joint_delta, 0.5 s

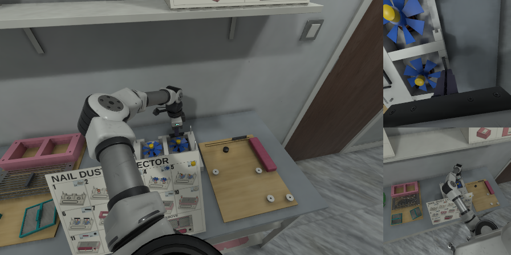R joints -23 103 123 72 65 65 50, 854 -71 55, -1 0 -100, 100 1 -1, 3. Torso joints 677. Base. Camera 250 -17 672, 70 -15 -70, -21 -98 0

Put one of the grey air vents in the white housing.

R505483507488508492502497 B500500500
